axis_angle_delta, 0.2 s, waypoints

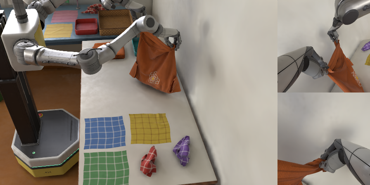R 896 -269 417, 31 0 -95, 95 4 31, 0, tips 17 40 135, 25 54 136, 6 55 137, -11 51 131. L 745 -44 437, 31 -16 -94, -83 43 -35, 0, tips 17 -42 135, 26 -53 135, 8 -55 136, -11 -51 131. Base. Camera 507 -1561 1288, 11 73 -68, 99 -13 2

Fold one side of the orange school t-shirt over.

right position: 0.4 0.8 1.4; rotation: 0.00 -0.93 -0.35 2.1; gripper: 0.1; thumb: 0.7 4.7 -2.8; index: -0.8 -2.7 -1.5; middle: -0.1 -1.7 -1.0; ring: 0.0 0.1 0.0
left position: 1.9 1.8 1.2; rotation: -0.46 -0.85 -0.25 2.1; thumb: 0.6 -4.7 -2.9; index: -0.9 2.6 -1.5; middle: -0.4 1.5 -0.9; ring: 0.0 0.0 0.0
base: 0.1 0.1 0.0
